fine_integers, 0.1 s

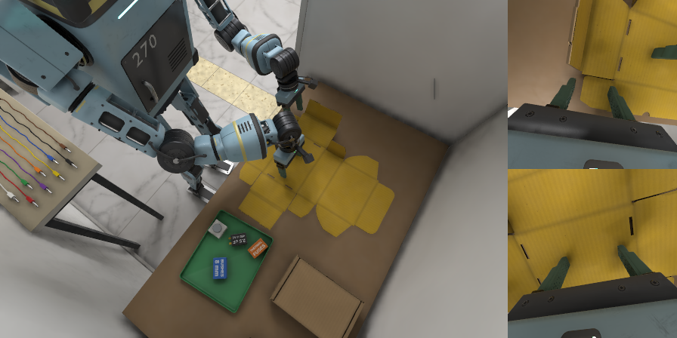R 520 -23 16, 18 -2 -98, -14 -99 0, 90. L 450 161 35, 33 -12 -94, -14 -99 8, 60. Base. Camera 608 -405 876, -21 33 -92, 89 46 -4
52046,-2316,1621,31087,-2150,2838,8960,44986,16075,3526,29858,-1968,5191,5995,0,0,0

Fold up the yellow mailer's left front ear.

51887,-2538,306,31053,-2194,2716,9000,44662,15298,1412,29869,-1972,5129,5995,4,-2,-2
